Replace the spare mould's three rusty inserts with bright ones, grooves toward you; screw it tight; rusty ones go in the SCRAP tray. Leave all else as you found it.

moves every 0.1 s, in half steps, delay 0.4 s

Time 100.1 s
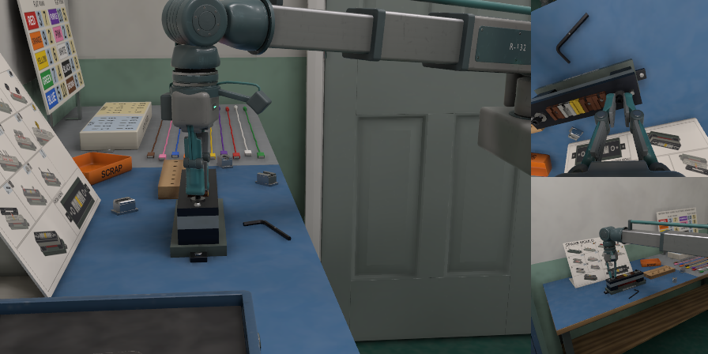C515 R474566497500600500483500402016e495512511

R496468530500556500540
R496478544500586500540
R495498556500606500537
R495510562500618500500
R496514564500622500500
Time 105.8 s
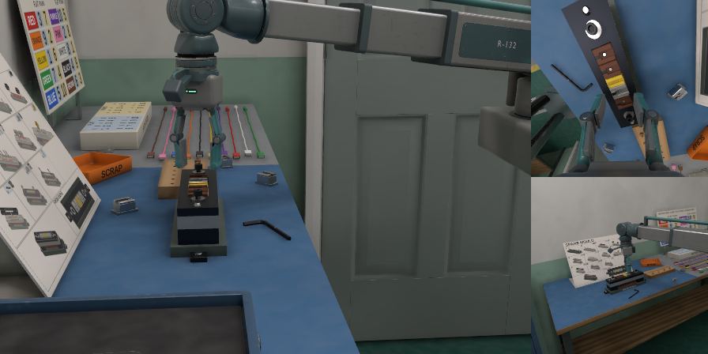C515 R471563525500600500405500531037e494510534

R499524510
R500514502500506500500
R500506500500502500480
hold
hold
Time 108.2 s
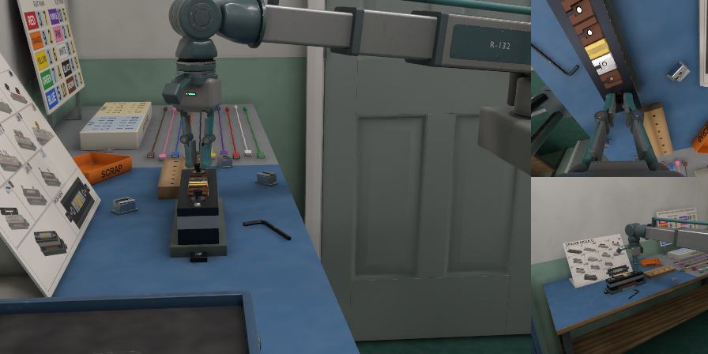C515 R470567536499600500401499516012e494512546

R502498500500420500500
hold
hold
hold
hold
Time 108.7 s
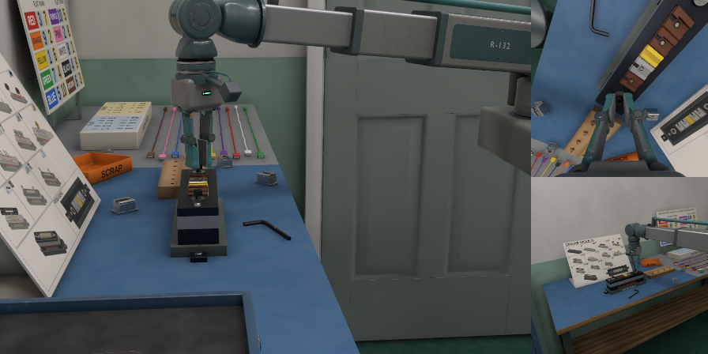C515 R470567536500600500431500428012e494512546

hold
R500498500500500500510
R500498500500500500508
hold
hold
R500490494500508500500
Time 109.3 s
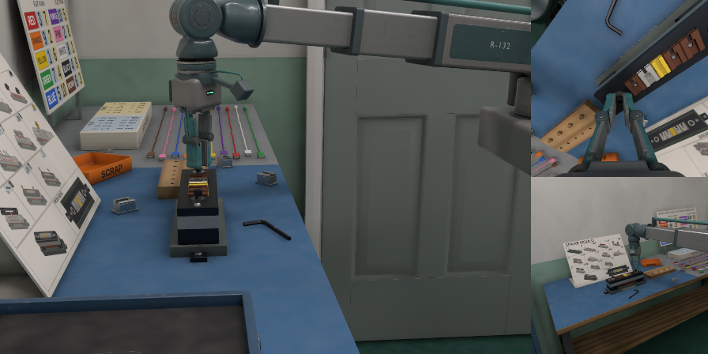C515 R471567536500600500445500416011e494512546

R501468480500526500500
R504460458500554500500
R506468432500586500500
R509484414500610500500
R507494404500622500500
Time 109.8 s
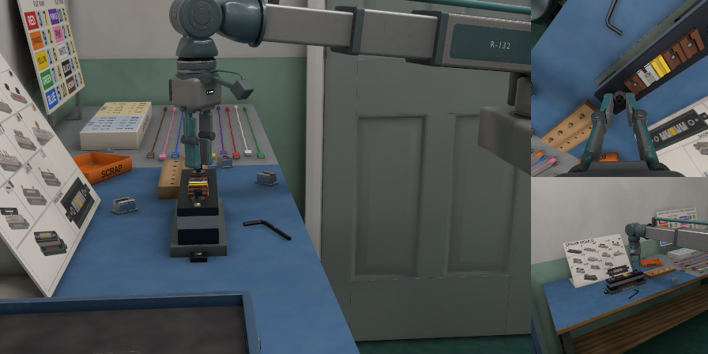C515 R471566536500600500444500417019e494511545

R508498400500628500500
R508498400500630500500
R508500400498630500500
R510500398498630500500
R509510410498616500500
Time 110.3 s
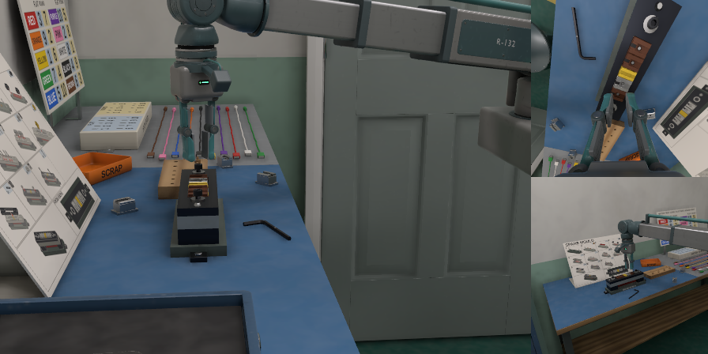C515 R472561521500600500406500467019e494507530

R508526428500594500500
R505538452500562500500
R501536476500534500500
R501526490
hold
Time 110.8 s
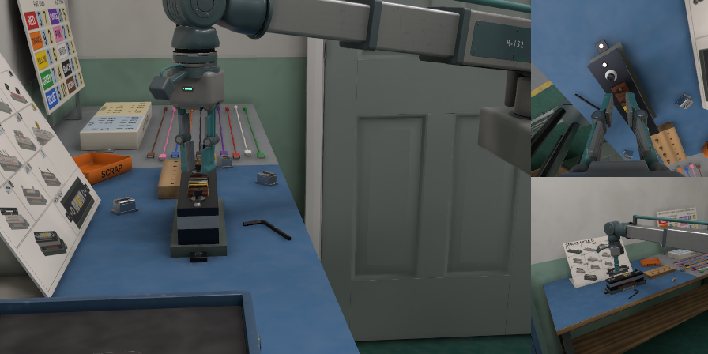C515 R473561502500600500414500550019e495508514

R500506500500500500480
R500502500500500500500
hold
hold
hold
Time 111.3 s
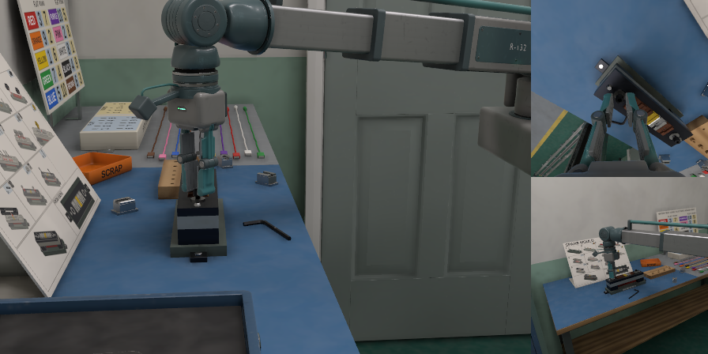C515 R474567497500600500426500567019e495512511

hold
hold
hold
R500498500
hold
